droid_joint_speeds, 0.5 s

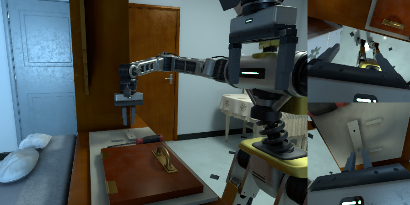R joints 103 55 -108 98 -83 82 -48, 459 -279 65, 0 0 -100, 100 0 0, 21. L joints 125 60 -86 119 -57 110 -114, 311 233 270, 0 0 -100, 0 -100 0, 110. Torso joints 440. Base. Camera 619 563 298, -30 -94 -17, -95 30 0

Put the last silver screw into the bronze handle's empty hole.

[-0.06, -0.01, -0.01, -0.01, -0.04, -0.06, 0.00, 0.81, 0.00, 0.00, 0.00, 0.00, 0.00, 0.00, 0.00, 0.00, 0.000, 0.000, 0.000, 0.000]
